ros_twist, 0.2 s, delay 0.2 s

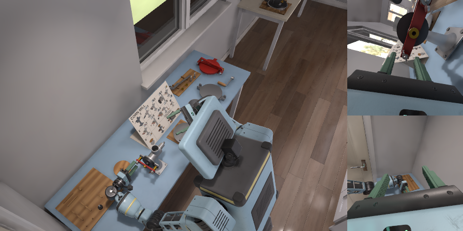R 403 7 552, 44 89 -12, 84 -36 40, 83. L 585 173 171, 2 -100 0, -8 0 -100, 46. Base. Camera -11 580 1561, 35 -49 -80, -82 -57 -1

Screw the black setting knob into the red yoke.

right_twist: {linear: {x: 0.188, y: -0.057, z: -0.066}, angular: {x: -0.27, y: 0.43, z: -0.12}}
right_gripper: {position: 0.030}
left_twist: {linear: {x: -0.058, y: 0.029, z: 0.086}, angular: {x: -0.21, y: 0.39, z: 0.35}}
left_gripper: {position: 0.046}
cmd_vel: {linear: {x: 0.000, y: 0.000}, angular: {z: 0.00}}
